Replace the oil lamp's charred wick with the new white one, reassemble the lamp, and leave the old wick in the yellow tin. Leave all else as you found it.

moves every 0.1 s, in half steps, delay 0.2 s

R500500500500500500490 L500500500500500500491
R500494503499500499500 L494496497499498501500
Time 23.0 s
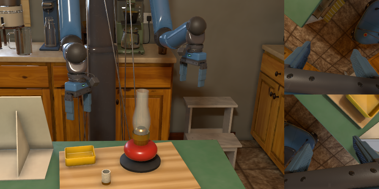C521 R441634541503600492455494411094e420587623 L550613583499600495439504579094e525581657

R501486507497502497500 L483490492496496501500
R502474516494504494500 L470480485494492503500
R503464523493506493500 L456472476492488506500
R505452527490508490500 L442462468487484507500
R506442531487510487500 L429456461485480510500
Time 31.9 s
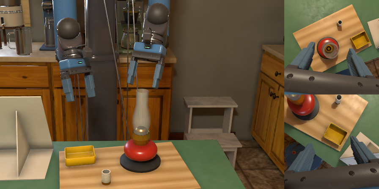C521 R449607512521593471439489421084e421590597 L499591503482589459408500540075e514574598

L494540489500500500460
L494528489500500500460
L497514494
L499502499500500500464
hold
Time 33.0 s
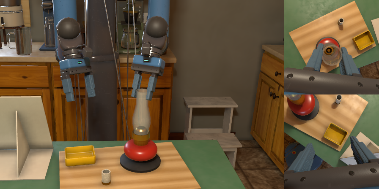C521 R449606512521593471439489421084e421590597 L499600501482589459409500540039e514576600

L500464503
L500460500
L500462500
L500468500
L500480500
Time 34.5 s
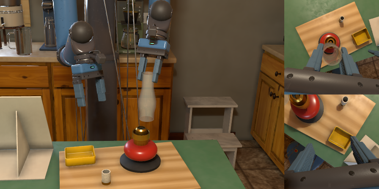C521 R461610510516596477440491421084e424589591 L504588511484589458407500536039e515577602

R593528482516500510500 L546524579500490500500
R592528483516500510500 L545532577500490500500
R589526483514500511500 L542536572503492500500
R576522485511500508500 L536534563503492500500
R562516488511500506500 L530528552500494500500
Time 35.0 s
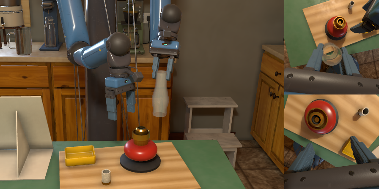C521 R486618506505600492440497420084e438584575 L517594532487589456404500528039e519586622

R545512491507500504500 L522520538500496500500
R530508495504500501500 L513512524500496500500
R513504498 L504504513
R501500499500500500500
L500500500
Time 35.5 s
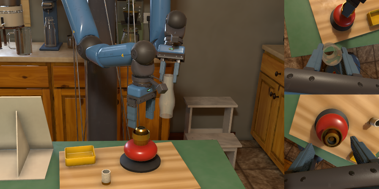C521 R499622503500600500440500420084e450576565 L523600543489589456403499523039e519589636

hold
hold
hold
R500514500
R500530500
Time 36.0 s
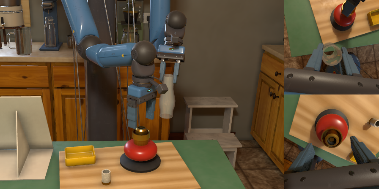C521 R499622503500600500440500420084e450575565 L523600543489589456403500523039e519590637

R500546500
R501554499500500500463
R500546500
R500532500
R500516500
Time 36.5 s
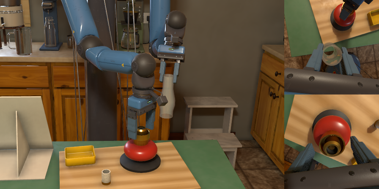C521 R500633503499600500440500420084e450575565 L523600543489589456403500523039e519590637

L499498501
hold
hold
hold
R500500500501478499500
R500500500501450499500
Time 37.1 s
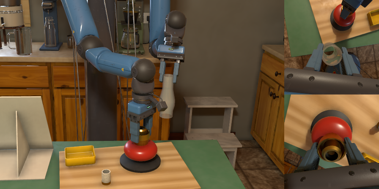C521 R499636503499600500440500420057e450575565 L523600543489589456403500523039e519590637

R500500500501422499500
R500500500501400499500
R500500500501392499500
R500500500501392499500
R500500500501392499500
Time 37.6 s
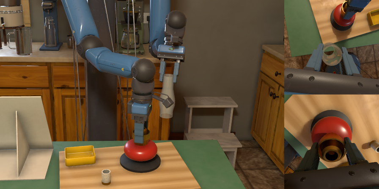C521 R499636503500600500490500400057e450576565 L523600543489589456403500523039e519590637

R500500500500392500500
R500500500500392500500
R500500500500390500500
R500500500500390500500
R500500500500392500500
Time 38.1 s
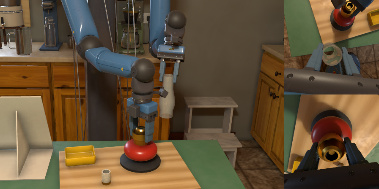C521 R499636503500600500580500440057e450576566 L523600543489589456403500523039e519590637

R500500500500392500500
R500500500500392500500
R500500500500390500500
R501500499500392500500
R501500499500392500500
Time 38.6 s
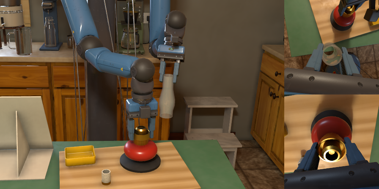C521 R499636503500600500593500538057e450576566 L523600543489589456403500523039e519590637

R501500499499390501500
R500500500499390501500
R500500500500392500500
R501500501500392500500
R501500501499392501500
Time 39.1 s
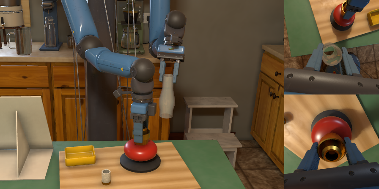C521 R499636503500600500515500599057e450576565 L523600543489589456403500523039e519590637

R501500501500392500500
R501500501500392500500
R501500501500390500500
R501498501500390500500
R501498501500392500500
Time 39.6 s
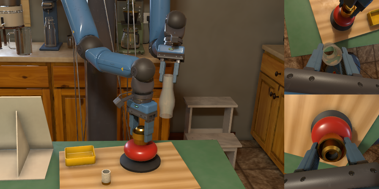C521 R499636503500600500423500564057e450575565 L523600543489589456403500523039e519590637

R501500501500396500500
R501500501500414500500
R501500501500438500514
R501500501500468500512
R501500501500490500500
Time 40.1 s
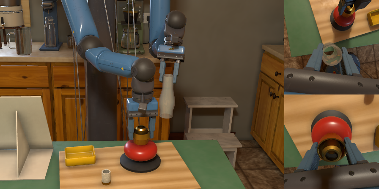C521 R499635503500600500403500474057e450576565 L523600543489589456403500523039e519590637

hold
hold
hold
R499498499500504500500
R499498499500522500500
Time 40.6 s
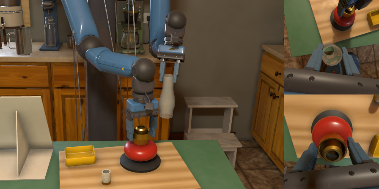C521 R500636503500600500408500460069e450576565 L523600543489589456403500523039e519590637

R499500501500546500500
R499500501500574500500
R500498500500596500500
R500498500500606500500
R500500500500608500500
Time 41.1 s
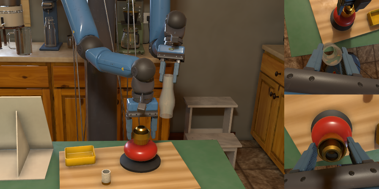C521 R499636503500600500400500493069e450576565 L523600543489589456403500523039e519590637

R500500500500606500500
R500500500499606499500
R500500500500606500500
R499498501500608500500
R500498500500608500500
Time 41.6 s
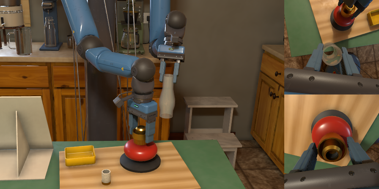C521 R500636503500600500441500581069e450576565 L523600543489589456403500523039e519590637

R500500500500606500500
R500500500500606500500
R499500501500608500500
R500498503500608500500
R500498500500606500500
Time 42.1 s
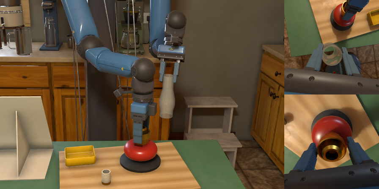C521 R500636502500600500537500593069e450576565 L523600543489589456403500523039e519590637

R500500500500606500500
R500500500500608500500
R500500500500608500500
R500498500500602500500
R499498501500584500500
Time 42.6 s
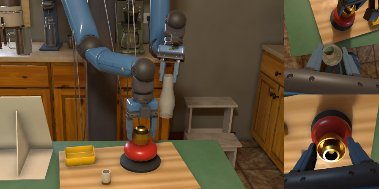C521 R500636503500600500599500517069e450576565 L523600543489589456403500523039e519590637

R499500501500560500500
R500500500500532500500
hold
hold
R499500501499500499478
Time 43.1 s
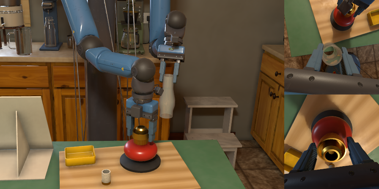C521 R499636503499600500587501452069e450575565 L523600543489589456403500523039e519590637

hold
R500500500500500500500
hold
hold
hold
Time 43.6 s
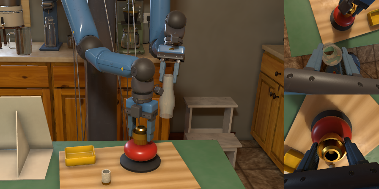C521 R499636503500600500587500451058e450576565 L523600543489589456403500523039e519590637

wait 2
R500498500500478500500
R500498500500450500500
R501498501500424500500
R501498501500404500500
R500498500500394500500
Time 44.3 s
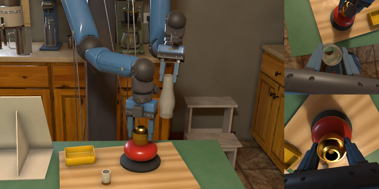C521 R499635503500600500597500474058e450576566 L523600543489589456403500523039e519590637

R500498500500394500500
R500498500500394500500
R500498500500392500500
R500498500500392500500
R500498500500394500500
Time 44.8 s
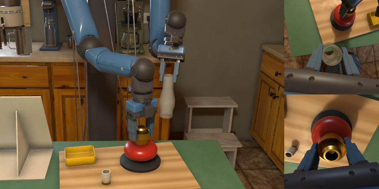C521 R499635503500600500574500567058e450576565 L523600543489589456403500523039e519590637

R500498500500394500500
R500498500500394500500
R500498500500392500500
R500498500500392500500
R500498500500394500500
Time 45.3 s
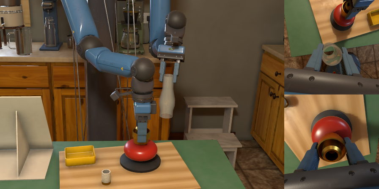C521 R499635503500600500482500598058e450576565 L523600543489589456403500523039e519590637

R500498500500394500500
R500498500500392500500
R500498500500392500500
R500498500500392500500
R500498500500396500500
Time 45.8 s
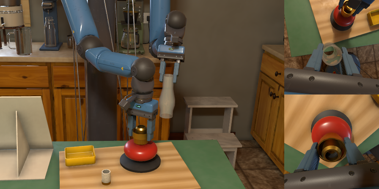C521 R499635503500600500407500537058e450576565 L523600543489589456403500523039e519590637

R500498500500416500500
R501498501500440500500
R501496501500468500500
R500494500
R500490500
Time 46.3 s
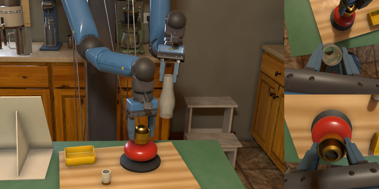C521 R499635503499600500408500462058e450575565 L523600543489589456403500523039e519590637

R500490500
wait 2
R499498501
hold
R500496500
R500486500
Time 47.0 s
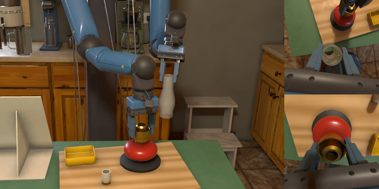C521 R499633503500600500408500460058e450575565 L523600543489589456403500523039e519590637

R500470500
R499448501
R493438507
R468454522499504499500
R440478539499510499500
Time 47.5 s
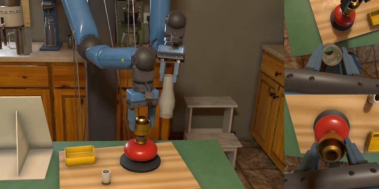C521 R499625503500600500408500460058e450575565 L523600543489589456403500523039e519590637

R423502550497512497500
R420518553497512497500
R426540550499512499500
R437558542500510500500
R459578527501506501500
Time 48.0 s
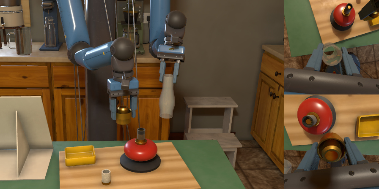C521 R482623514502600497405501469058e438584577 L523600543489589456403500523039e519590637

R480590514503504503500
R492588506503502503500
R499578501503500503500
R500558500
R500540500
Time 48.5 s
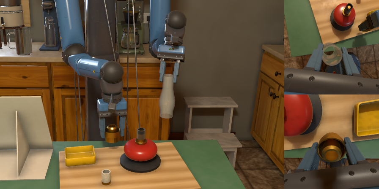C521 R474645519500600499404500473058e430588587 L523600543489589456403500523039e519590637

R499528501500500500500
R500520503
R501510501
hold
R500502500
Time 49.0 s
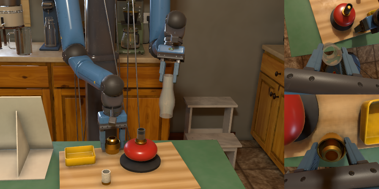C521 R474655519500600500404500473058e431588586 L523600543489589456403500523039e519590637

hold
R500500500
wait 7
R500498500500500500514
R500500500500500500512
hold
hold
hold
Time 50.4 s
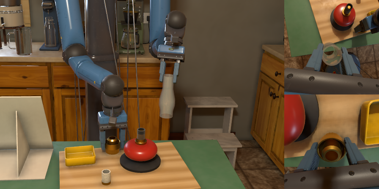C521 R474655519500600500404500473066e431588586 L523600543489589456403500523039e519590637

R500492500499500499500
R500480500496500499500
R500462500494498497500
R501442499491498497500
R501422496487496496500
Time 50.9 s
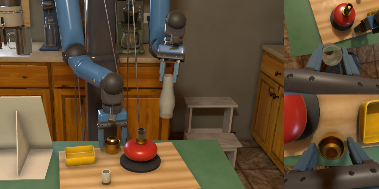C521 R474652519501600498404500473070e431588587 L523600543489589456403500523039e519590637

R504408496486496495500
R514404491482496493500
R528406483479494493490
R552430473476494493500
R573462462476494493500
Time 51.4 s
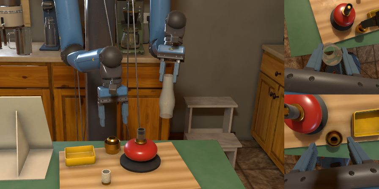C521 R476629517506599484405501469070e428589591 L523600543489589456403500523039e519590637

R577486461479494493500
R567498465482496493500
R552504475484498496500
R535504484490498496500
R520500491494498497500
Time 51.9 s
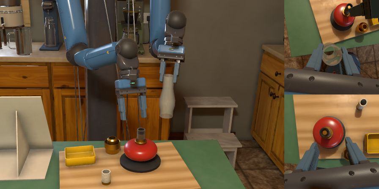C521 R494622508513593466406500465060e435587586 L523600543489589456403500523039e519590637

hold
R500500500
hold
hold
R501508496
R503520491
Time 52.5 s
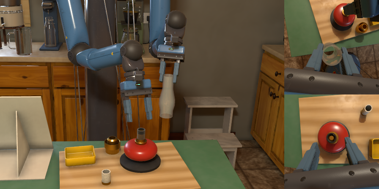C521 R498622506514592463407500464060e437587585 L523600543489589456403500523039e519590637

R504536487
R507548482500500500460
R508546480
R507534484
R503520491
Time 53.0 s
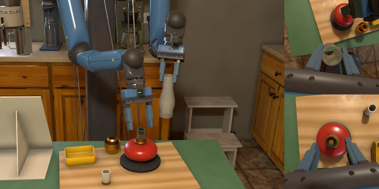C521 R499630504514592463407500464060e438586584 L523600543489589456403500523039e519590637

hold
hold
hold
hold
R500498500500500500492
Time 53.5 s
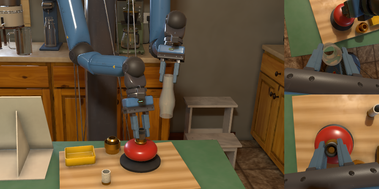C521 R500635501514592463407500464027e439586583 L523600543489589456403500523039e519590637

R500486500
R500472500
R499456501
R494446500
R470450502500506500500
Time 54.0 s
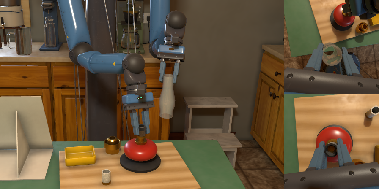C521 R500631501514592463407500464027e439586583 L523600543489589456403500523039e519590637

R441462503501514501500
R417488502501518501500
R404508501501520501500
R400518503500522500500
R400520503500522500500
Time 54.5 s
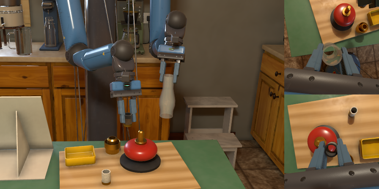C521 R486622501510592462403500474027e434587585 L523600543489589456403500523039e519590637

R400522503499522501500
R402526503499522501500
R411538502499520501500
R422550502499516501500
R445560502500512500500
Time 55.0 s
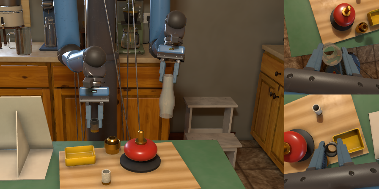C521 R459628502503592460400500494027e424590595 L523600543489589456403500523039e519590637

R467560502500508500500
R484548502
R496532501
R500516500
hold
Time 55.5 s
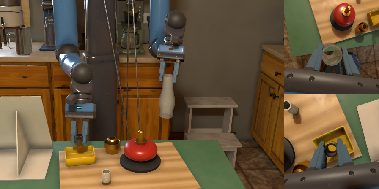C521 R448643502499592460400500502027e421590600 L523600543489589456403500523039e519590637

hold
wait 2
R500512500
R500528500
R500536497
R500536497
